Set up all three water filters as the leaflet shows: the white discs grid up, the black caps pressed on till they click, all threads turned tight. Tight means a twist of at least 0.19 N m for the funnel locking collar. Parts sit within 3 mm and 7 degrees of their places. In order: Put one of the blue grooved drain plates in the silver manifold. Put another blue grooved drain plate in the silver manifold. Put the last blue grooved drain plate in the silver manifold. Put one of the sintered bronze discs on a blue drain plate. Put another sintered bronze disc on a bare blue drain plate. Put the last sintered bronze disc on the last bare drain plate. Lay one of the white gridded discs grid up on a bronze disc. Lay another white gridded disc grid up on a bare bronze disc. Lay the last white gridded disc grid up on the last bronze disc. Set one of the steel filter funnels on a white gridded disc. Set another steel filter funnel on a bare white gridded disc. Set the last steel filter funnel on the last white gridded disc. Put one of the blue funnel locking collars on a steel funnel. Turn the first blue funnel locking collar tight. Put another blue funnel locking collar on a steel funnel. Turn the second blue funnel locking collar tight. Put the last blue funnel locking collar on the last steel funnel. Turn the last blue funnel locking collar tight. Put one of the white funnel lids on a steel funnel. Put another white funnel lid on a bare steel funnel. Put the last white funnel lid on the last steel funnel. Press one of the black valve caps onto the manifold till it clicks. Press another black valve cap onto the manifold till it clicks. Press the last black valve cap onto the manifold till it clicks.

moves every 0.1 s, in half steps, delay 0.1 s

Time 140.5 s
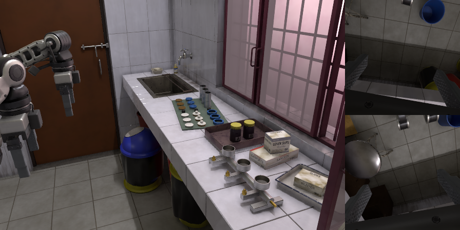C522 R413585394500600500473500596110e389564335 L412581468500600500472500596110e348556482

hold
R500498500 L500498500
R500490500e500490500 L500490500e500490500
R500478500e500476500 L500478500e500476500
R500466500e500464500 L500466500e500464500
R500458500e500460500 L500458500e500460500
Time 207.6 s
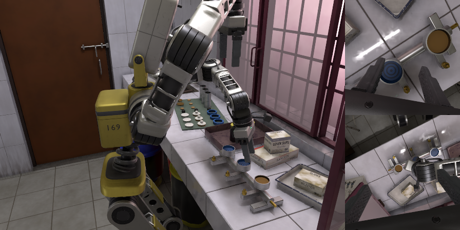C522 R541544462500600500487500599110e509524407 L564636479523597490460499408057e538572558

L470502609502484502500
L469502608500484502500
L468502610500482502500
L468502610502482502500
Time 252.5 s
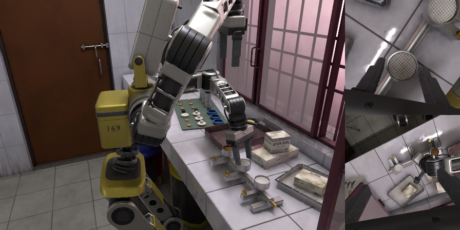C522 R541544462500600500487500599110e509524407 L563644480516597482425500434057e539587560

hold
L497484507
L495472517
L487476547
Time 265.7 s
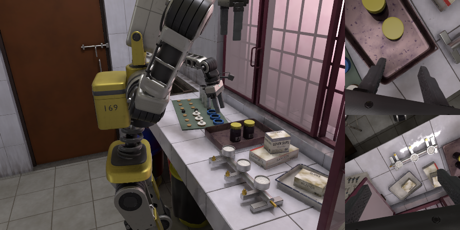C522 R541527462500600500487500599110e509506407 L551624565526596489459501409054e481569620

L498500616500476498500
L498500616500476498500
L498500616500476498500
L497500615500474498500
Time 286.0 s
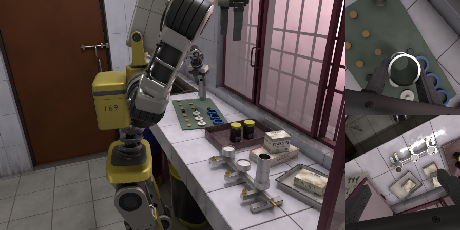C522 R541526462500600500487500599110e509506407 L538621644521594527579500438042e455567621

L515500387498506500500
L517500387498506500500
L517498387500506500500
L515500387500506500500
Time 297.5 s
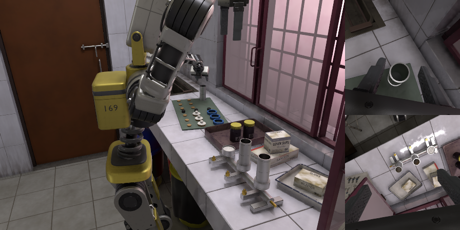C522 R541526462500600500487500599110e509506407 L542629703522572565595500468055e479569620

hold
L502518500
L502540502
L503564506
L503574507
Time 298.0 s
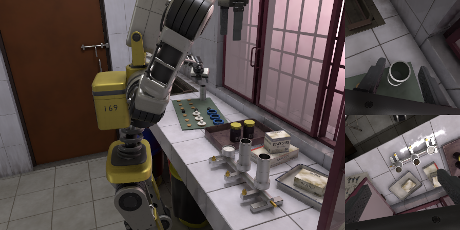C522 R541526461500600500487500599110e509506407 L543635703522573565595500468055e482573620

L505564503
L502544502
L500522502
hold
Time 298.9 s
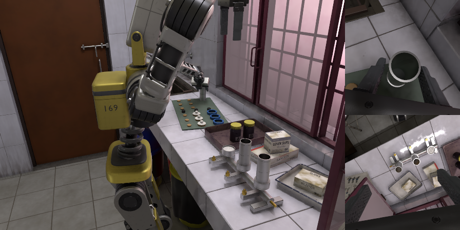C522 R541526462500600500487500599110e509506407 L543647704522573565595500468050e489579617

hold
hold
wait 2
L500480500
L502456498
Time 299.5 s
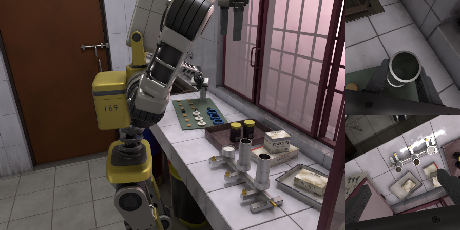C522 R541526462500600500487500599110e509506407 L544646704522573565595500468042e488578617

L499426492
L500408480
L502408455500500500500
L503420430
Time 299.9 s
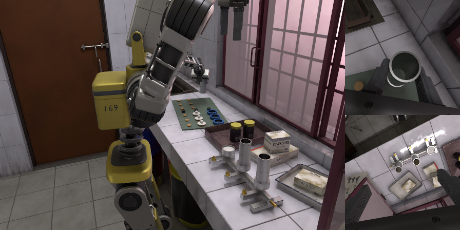C522 R541526462500600500487500599110e509506407 L544629699522573565595500468042e477569621

L505442409500508500500
L507466395500514500500
L508484389500514500500
L509496384500512500500
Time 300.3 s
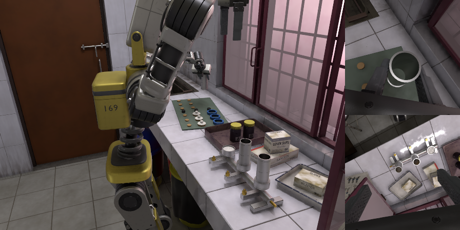C522 R541526462500600500487500599110e509506407 L545620675527572563592500460042e462568622

L509500384500512500500
L507500385500512500500
L506500383498510500500
L506502383498510500500
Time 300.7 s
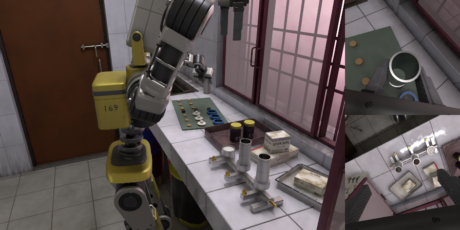C522 R541526462500600500487500599110e509506407 L546620654532572561589500454042e458569621

L506500383500510500500
L506500383500510500500
L508500382500510500500
L506502383500510500500
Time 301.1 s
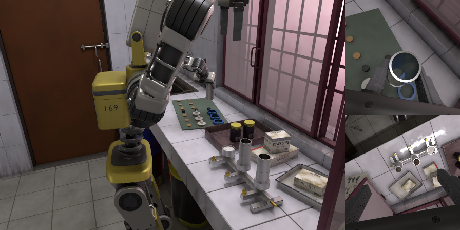C522 R541526462500600500487500599110e509506407 L548620629536572559585500448042e461568622

Re500500500 L506502383498512500500e553490500
L506502383498512500500
L507498385500510500500
L504502383500510502500
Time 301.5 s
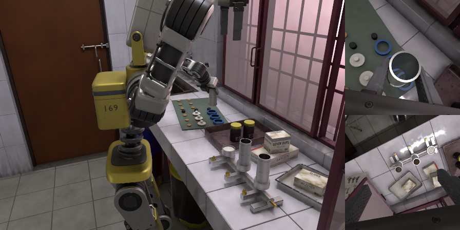C522 R541526462500600500487500599110e509506407 L549620602541572555580500440042e474566621

L507500385500510500500
L507500385500510500500e608484467
L507500385500510500500
L507498385500510500500
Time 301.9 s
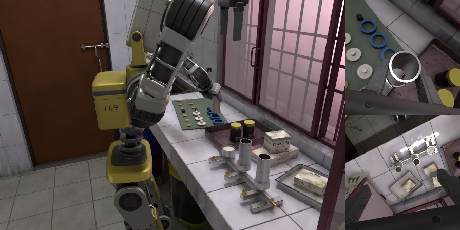C522 R541526462500600500487500599110e509506407 L551620580545572553576500435042e497564615

L504500383498510500500e609496433
L504500383498512500500e606480417
L507498385500512500500e603458397
L507498387500510500500e591448389
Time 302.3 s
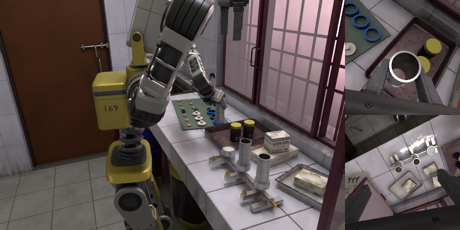C522 R541526462500600500487500599110e509506407 L552620555549572549571500429042e520560597

L507498385500510500500e577452380
L505498385500510500500e563468378
L505498385500512500500e547472381
L505500385500512500500e535478382
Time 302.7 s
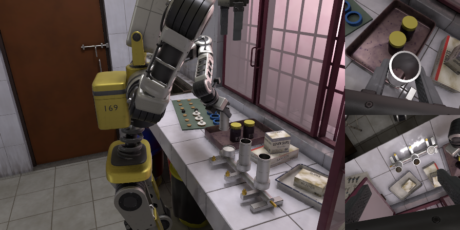C522 R541526462500600500487500599110e509506407 L554620531552572545565500424042e534552572

L506506389500512500500e526498391
L505514399498510500500e517512407
L503524428498506500500e512524435
L500526457e506522458
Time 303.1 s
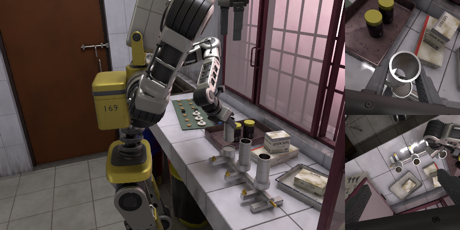C522 R541527461500600500487500599110e509506407 L555623510555573542561500420042e538553552

L501518482
hold
hold
hold
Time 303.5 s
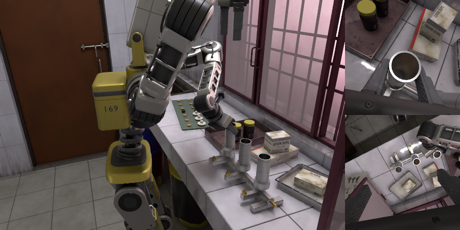C522 R541526462500600500487500599110e509506407 L555626508555573541560500420042e539555549

hold
hold
L495502497507500493500
L491504494512500486500
L488506490513502483500
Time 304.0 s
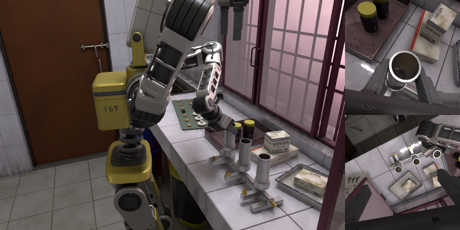C522 R541526462500600500487500599110e509506407 L554626508558568544560500420042e539556545

L488506492511500484500
L493506495508500490500
L497504496
L498502498
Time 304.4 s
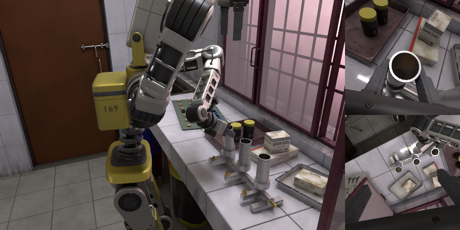C522 R541526462500600500487500599110e509506407 L552628506563561548560500420042e539558539

L496502499
L498500498498500502500
L500500500495500505500
L505502503492500510500
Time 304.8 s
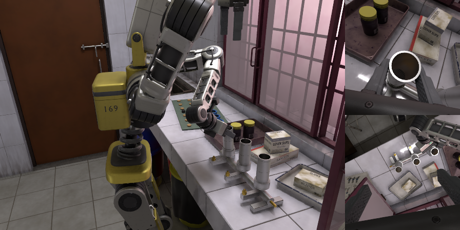C522 R541526461500600500487500599110e509506407 L552628506562564546560500420042e539558540

L507502507490500512500
L507504507492500512500
L507504505494500509500
hold
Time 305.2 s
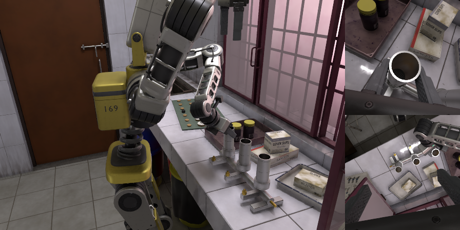C522 R541526462500600500487500599110e509506407 L554629507556571543560500420042e539558546

hold
hold
L498502500500500500500
L498504500500500500513
hold
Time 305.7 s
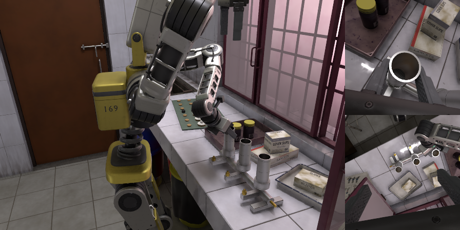C522 R541526462500600500487500599110e509506407 L554630507556571542560500420055e539558546

hold
hold
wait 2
L500486500
L500466500
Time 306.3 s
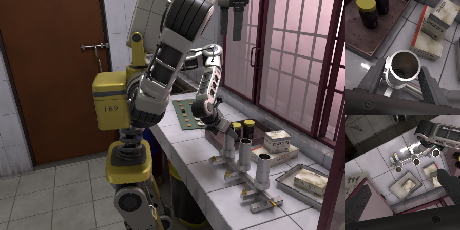C522 R541526462500600500487500599110e509506407 L554629507556571542560500420055e539557547

L500442502e489440506
L498426509e483422509
L489416518498502502500e472406524
L480416534499504504500e468418547
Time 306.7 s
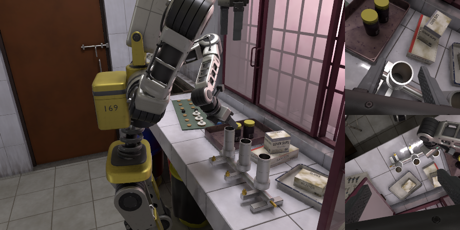C522 R541526461500600500487500599110e509506407 L553614509556572541559500420055e535542549

L471424550497506507500e464436570
L467434561497508507500
L464440566497508507500
L462442566497508507500
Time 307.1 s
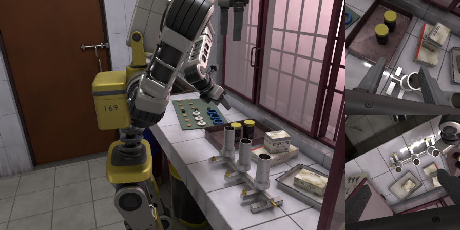C522 R541526462500600500487500599110e509506407 L546599521555575536555500416055e527531567

L463446564498508509500
L467454561498508509500
L474472548
L484488534
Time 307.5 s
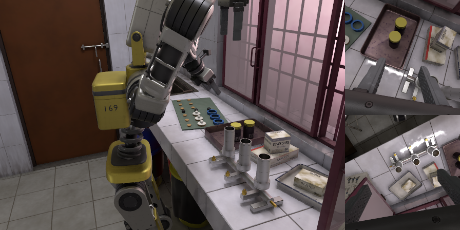C522 R541526462500600500487500599110e509506407 L538590533553579532550501413055e516529585

L493496516
hold
L500500500500500500500
hold
B500500501
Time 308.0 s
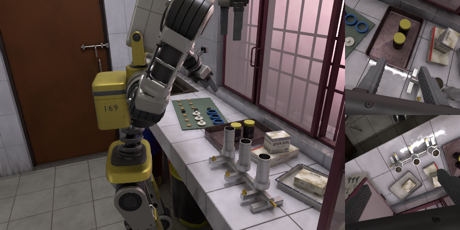C522 R541526461500600500487500599110e509506407 L537589535553578532550501413055e514529588

B500500508
B500500520
B500500535
L498502502 B500500548
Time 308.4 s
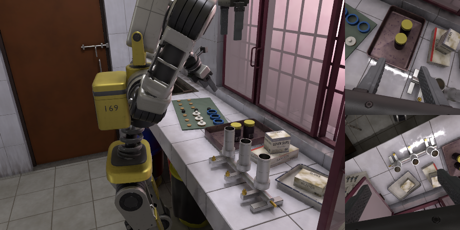C522 R542526464500600500483500599110e514506410 L536589538552578534553501416055e509529590

R500500502 B500500559
R500500502 L498500502 B500500567
B500500572
B500500574
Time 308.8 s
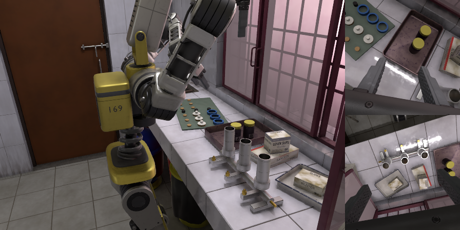C522 R545526480500600500466500594110e528506421 L526589551545578543568501427055e489529598

B500500573
B500500569
B500500563
B500500553
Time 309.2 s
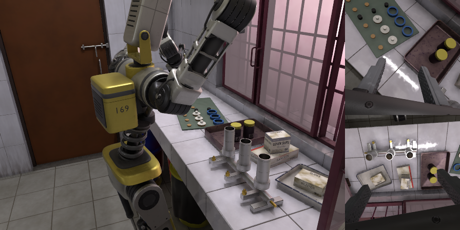C522 R545526498500600500446500584110e541506437 L511589564535578551582501442055e466529602

B500500541
B500500527
L502500500 B500500513
R502500498 L504500497 B499500508
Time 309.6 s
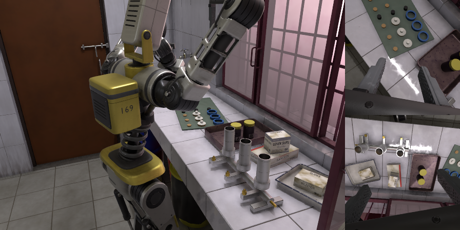C522 R544526508500600500437500578110e545506444 L503589569529578555588501452055e456529602

L502500498 B496500514
B493500527
B490500540
B487499551
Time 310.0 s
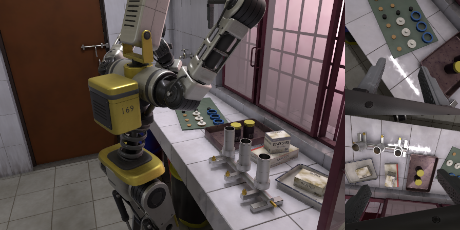C522 R542526511500600500433500574110e546506449 L497589570526578556590501457055e446529599

R498500502 L498500502 B484499560
B482499568
B481499573
B481499577
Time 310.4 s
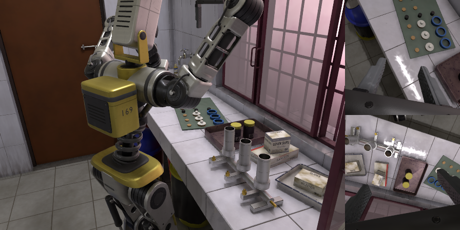C522 R531526521500600500421500561110e548506461 L477589571515578560597501474055e420529590

B481498578
B480498578
B481499575
B482499570
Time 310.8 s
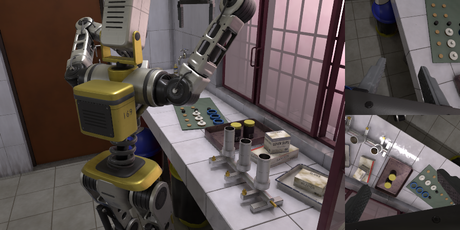C522 R517527530500600499409500541110e546506476 L452589566501578562600501497055e392529572

L500500500 B484499562
B486499554
B489500544
B492500532
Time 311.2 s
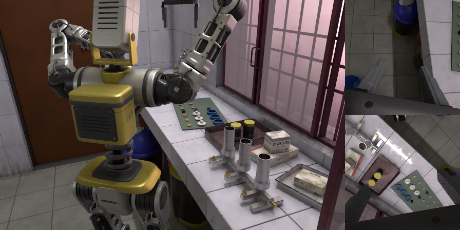C522 R503526535500600500403500523110e543506486 L432589558489578561599501516055e375529555

R500500500 B495500519
R502500500 L502500502
R504500499 L504500501 B500500497
B500500489
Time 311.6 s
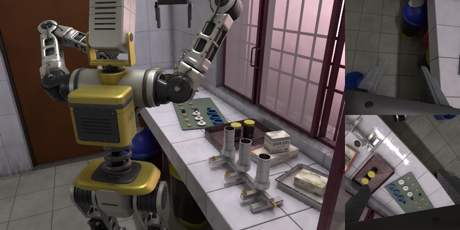C522 R500526536500600500402500520110e542506488 L429589556487578561598501520055e373529552

B500500481
B500500474
R502500498 B500500467
B500500460
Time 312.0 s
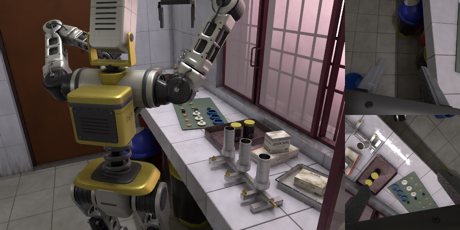C522 R504526532500600500403500526110e543506481 L435589558491578561599501513055e379529557

L502500500 B500500453
B500500447
B500500441
B500500436
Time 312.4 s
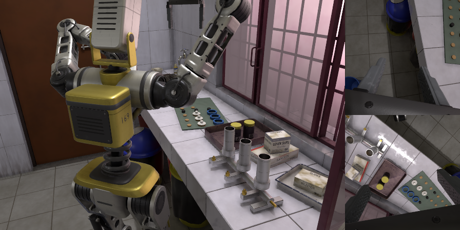C522 R513526523500600500408500539110e544506466 L448589558500578562600501499055e394529566

B500500431
B500500427
B500500423
B500500420
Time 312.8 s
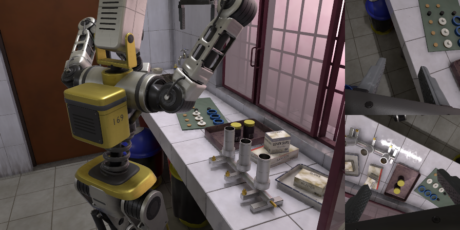C522 R523526508500600500418500558110e541506445 L467589556513579561598501478055e416529576

B500500418
R500500498 B500500416
B500500415
B500500414
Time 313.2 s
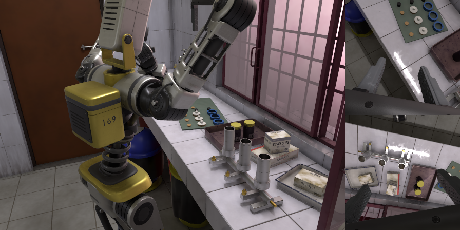C522 R530526488500600500435500576110e532506422 L488589549527579556589501455055e443529580

B500500415
B500500416
B500500418
B500500419
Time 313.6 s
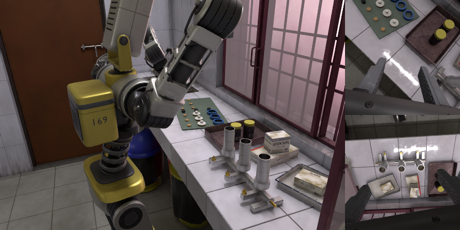C522 R533526467500600500456500590110e518506403 L506589536540579547575501434055e471529578

B500500422
B500500426
B500500431
B500500435
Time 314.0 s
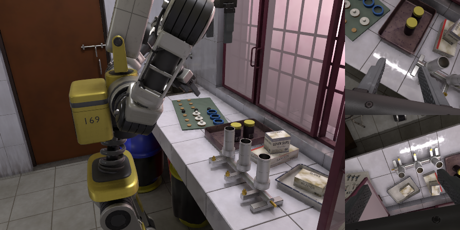C522 R529526445500600500480500598110e502506388 L521589519551578536556501417055e494529570

B500500440
B500500446
B500500453
R500500502 B500500459
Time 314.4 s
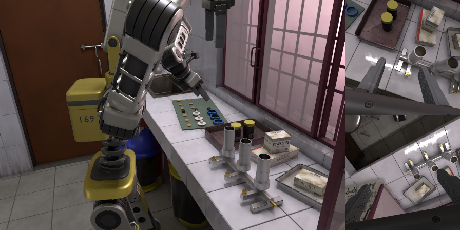C522 R525526434500600500495500600110e488506381 L528589508555578528543501410055e510529560

B500500466
B500500473
B500500480
B500500487
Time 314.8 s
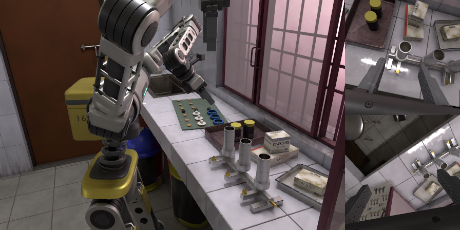C522 R521526426500600500504500600110e480506378 L531589500558578522535501406055e518529555

R502500502 L498500502
hold
hold
hold
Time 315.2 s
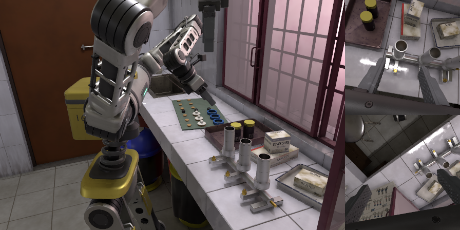C522 R521526426500600500506500600110e480506378 L531589499558578521533501406055e518529554

hold
hold
L504502499498500502500
L508504499497502507500
L514506497494502513500
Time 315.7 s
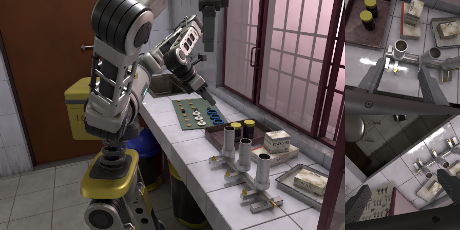C522 R521526426500600500506500600110e480506378 L532590499557580520533501405055e519530556

L522508498491504518500
L533510500488506521500
L542510504486506521500
L551510511482506522500
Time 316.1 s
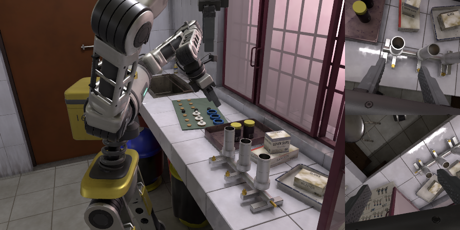C522 R521526426500600500506500600110e480506378 L539592499545589512529498404055e517537564

L559512519477508521500
L569516534475510517500
L579520552474508513500
L587524573473506507500
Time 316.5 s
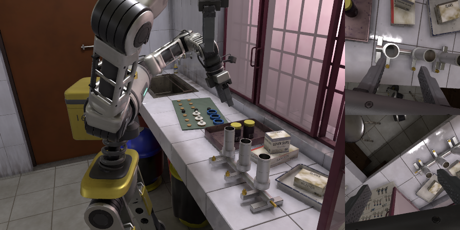C522 R521526426500600500506500600110e480506378 L553595506532594493525484404055e511549577

L588528597476504501500
L585536625478502494500
L575544651483500487500
L562552676491496483500
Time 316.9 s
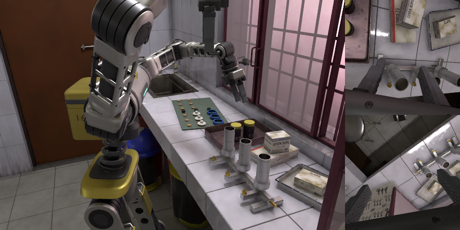C522 R521526426500600500506500600110e480506378 L571603531535591477522468408055e497561590

L541556698501492482500
L517558710508490480500
L492558717515490481500
L468554718521488484500
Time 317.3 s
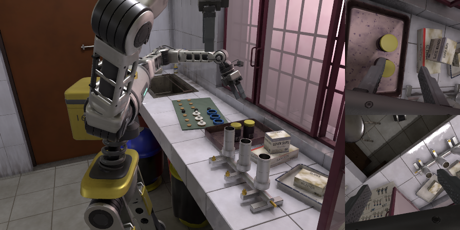C522 R521526426500600500506500600110e480506378 L575615575548586483524469408055e478567597

L446546710526488487500
L429538695529490491500
L421530674528490495500
L418522650526490499500
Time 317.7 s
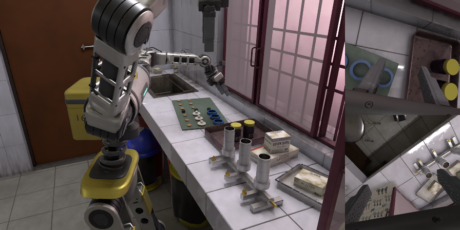C522 R521526426500600500506500600110e480506378 L559624621554584506531487406055e462568598

L425514622524492499500
L436508591520494500500
L453504562514496501500
L474502533509498502500
